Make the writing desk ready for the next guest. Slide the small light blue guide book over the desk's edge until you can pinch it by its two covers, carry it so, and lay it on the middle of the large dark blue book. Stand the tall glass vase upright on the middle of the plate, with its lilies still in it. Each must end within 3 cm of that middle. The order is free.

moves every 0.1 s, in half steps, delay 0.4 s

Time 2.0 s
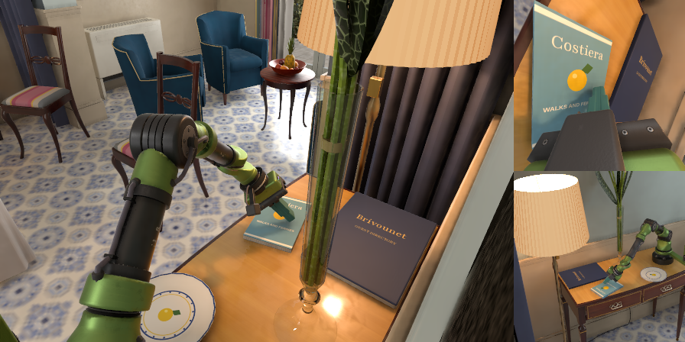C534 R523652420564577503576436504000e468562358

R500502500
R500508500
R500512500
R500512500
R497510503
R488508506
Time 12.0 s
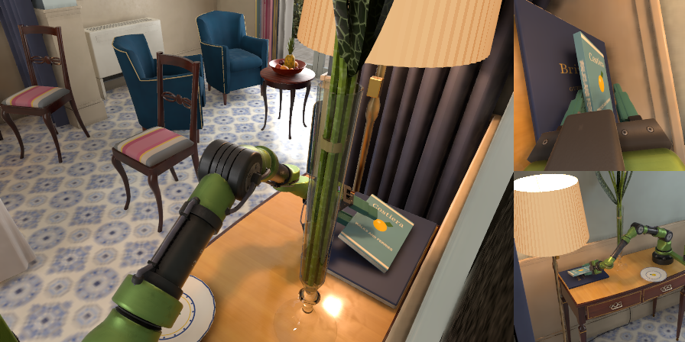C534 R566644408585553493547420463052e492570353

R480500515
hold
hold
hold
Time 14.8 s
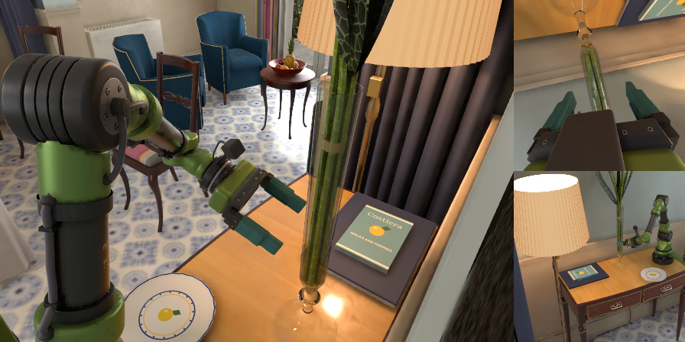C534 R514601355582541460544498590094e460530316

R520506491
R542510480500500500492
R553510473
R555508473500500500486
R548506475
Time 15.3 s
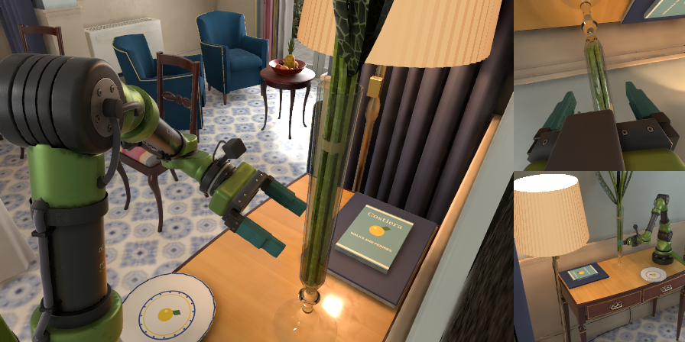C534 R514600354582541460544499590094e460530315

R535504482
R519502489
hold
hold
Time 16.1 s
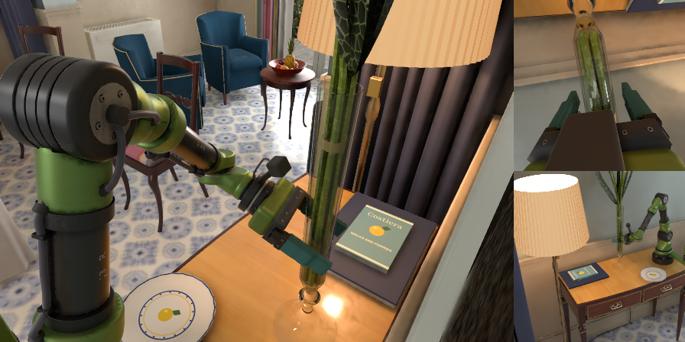C534 R530603346582541460544500590080e463530313

hold
R500500500500500500467
hold
R500500500
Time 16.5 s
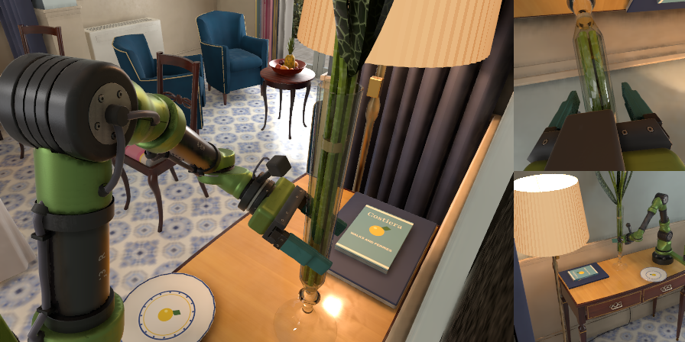C534 R530603346582541460544500590066e463530313

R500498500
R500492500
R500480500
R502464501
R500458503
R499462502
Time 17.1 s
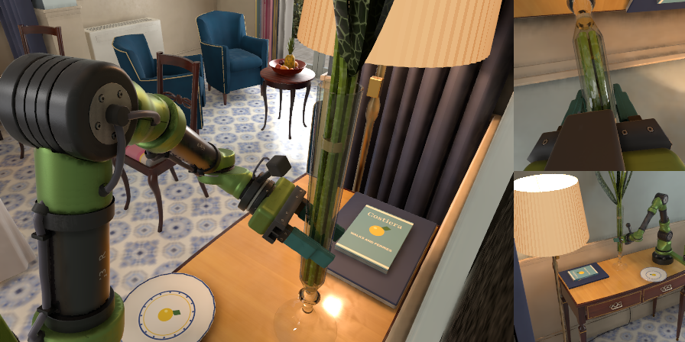C534 R530603346582541460544500590051e463530313

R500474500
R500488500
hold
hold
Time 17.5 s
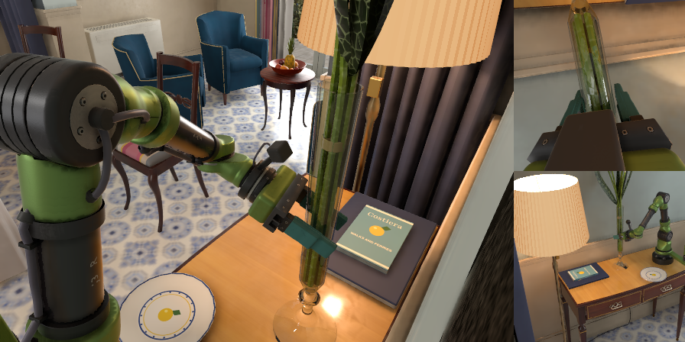C534 R530595346582541460544500590056e461528309

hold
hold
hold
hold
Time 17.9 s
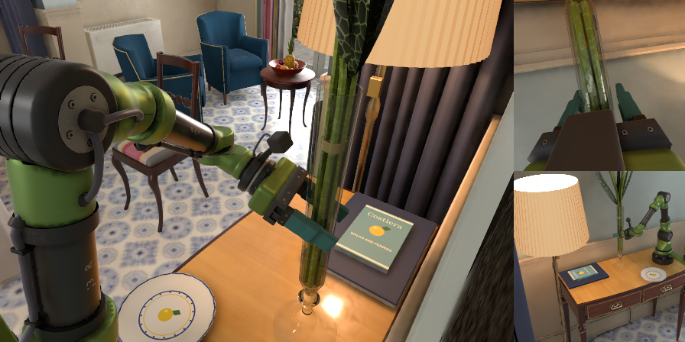C534 R530593346582541460544499590060e460528308

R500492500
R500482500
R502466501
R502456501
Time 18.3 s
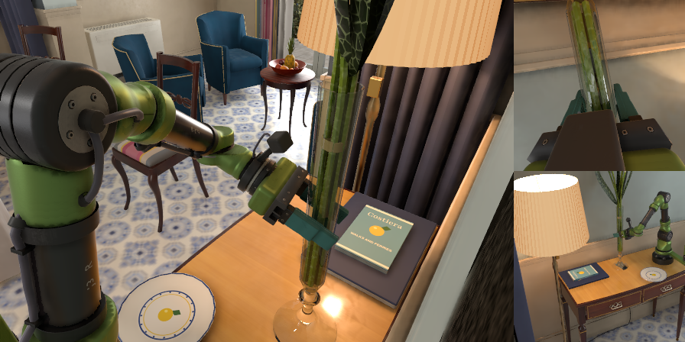C534 R530593346582541460544500590053e460528308

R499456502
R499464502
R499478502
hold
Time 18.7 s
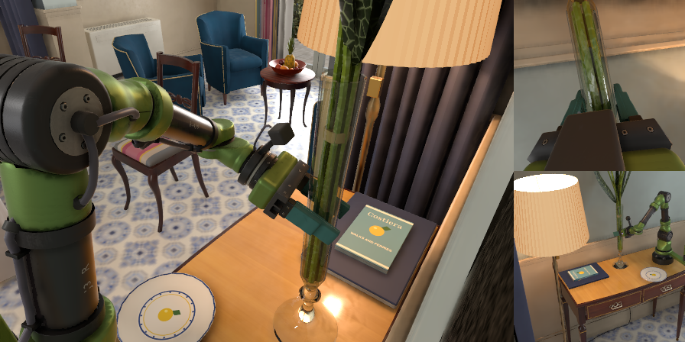C534 R530588346581541459544501590052e459528305

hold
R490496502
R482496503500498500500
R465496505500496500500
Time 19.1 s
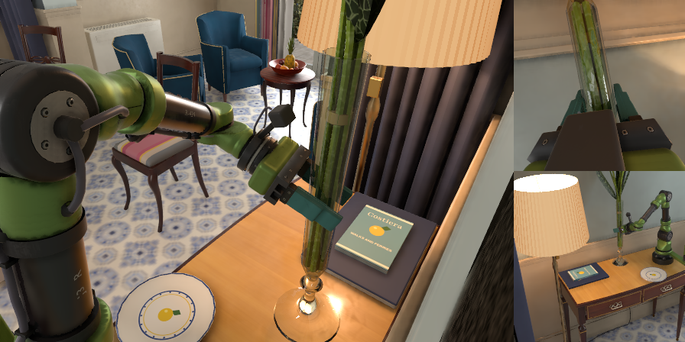C534 R530584346582541459544500590052e459527303

R451496507500494500500
R436496510500492500500
R423496510500492500500
R410496513502492501500
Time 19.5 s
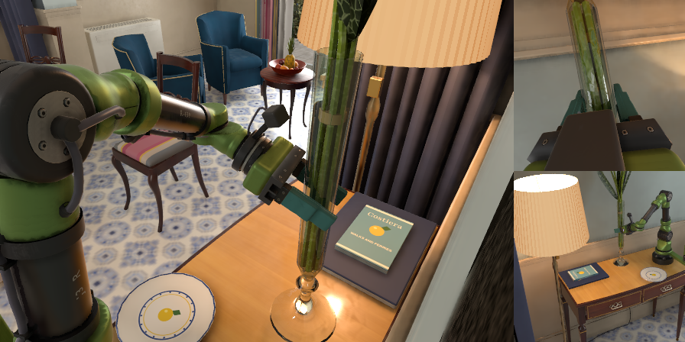C534 R526584347582541460543500590052e458527302

R402496514502490501500
R398496513501488498500
R395496513501488498500
R396500514500490500500
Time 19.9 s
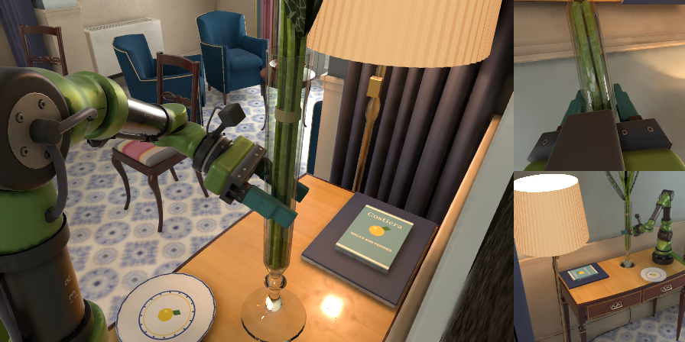C534 R509584349585541466537500593052e455527298

R400502512499490502500
R409506511500490500500
R417510511502492501500
R428510509502492501500
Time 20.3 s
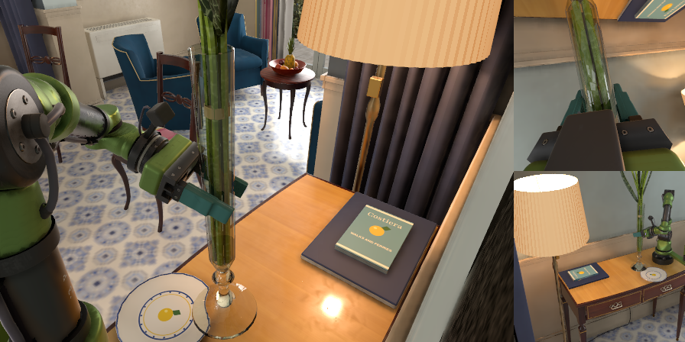C534 R486584351588540474529500596052e453527299

R443510508499494502500
R462506506500496500500
R476504504500498500500
R489500501
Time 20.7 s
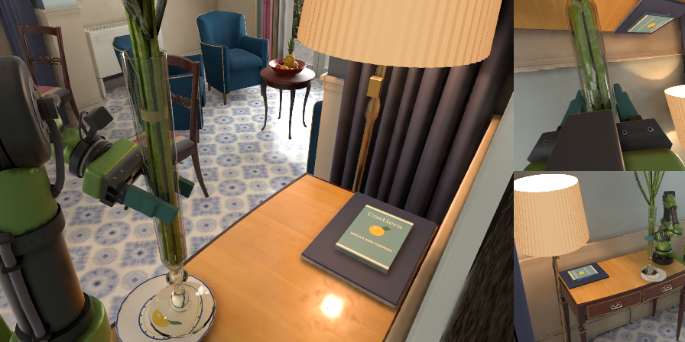C534 R468586353589541480522499598052e451528305

hold
hold
R504498501
R507502503
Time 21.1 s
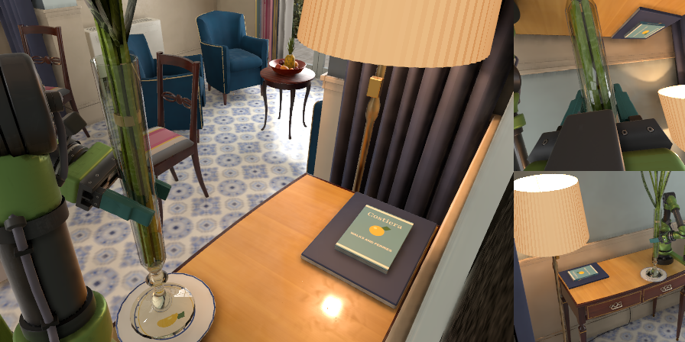C534 R462588354590541482520500598052e450528308

R509504502
R506506502
R503508500
R500508500
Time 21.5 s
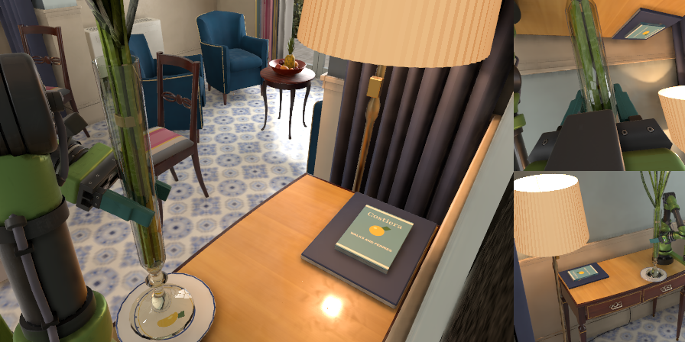C534 R463588354589541482520500598052e451528308

R500504500
R500506500500500500524
hold
hold
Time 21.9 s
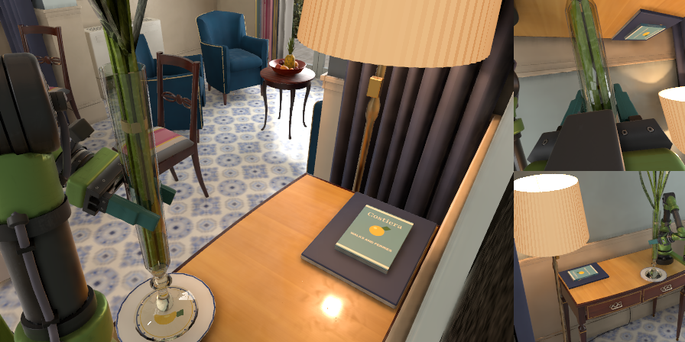C534 R464591354589541482520500598052e451528309

hold
hold
hold
R496502502500500500514
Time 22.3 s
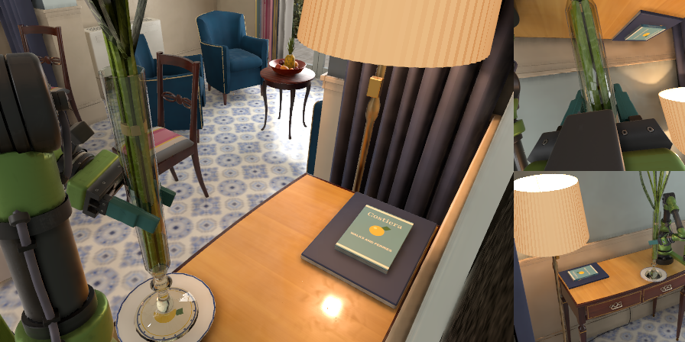C534 R464591354589541482520500598064e451529310

R475506506500500503500
R451510510501500506504
R433520513501500508500
R425526517501500511500
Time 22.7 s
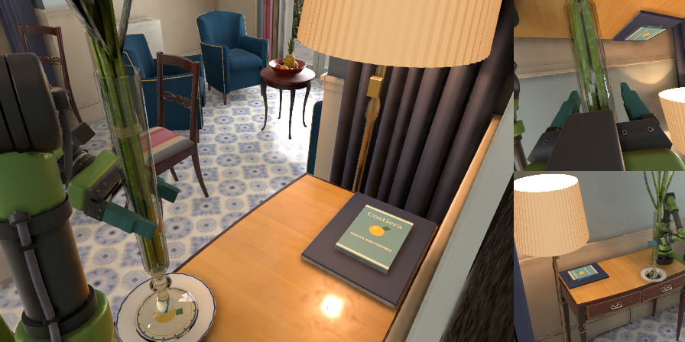C534 R464592355589541482520500598090e451529310

R436524513503500512500
R455518508e495512529
R476510504502500504500
hold
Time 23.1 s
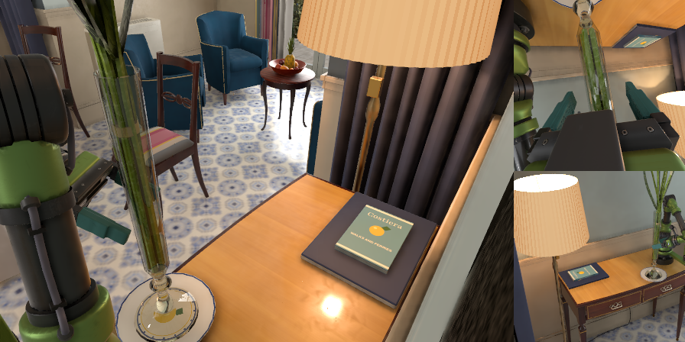C534 R450596357587546482520500598094e447531319

hold
hold
hold
hold
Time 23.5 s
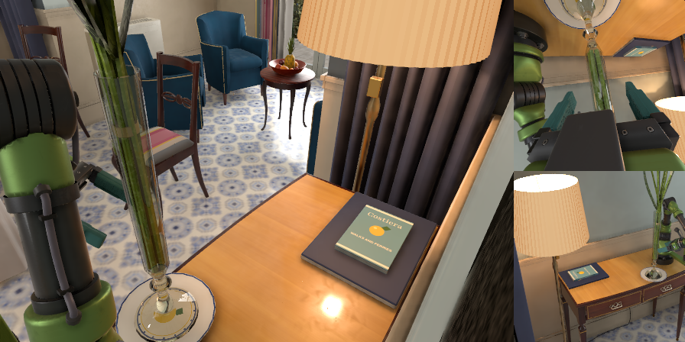C534 R444598358585550483520500598094e446533323

hold
hold
hold
hold
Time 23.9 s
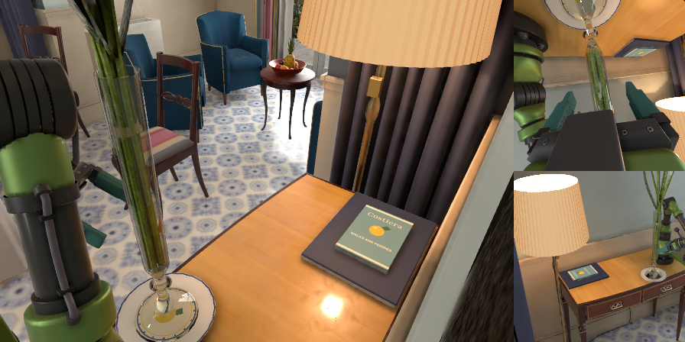C534 R444598358585550483520500598094e446533323

hold
hold
hold
hold
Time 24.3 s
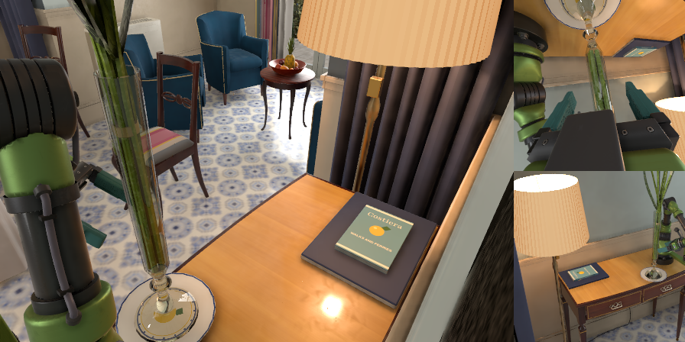C534 R444598358585550483520500598094e446533323

done
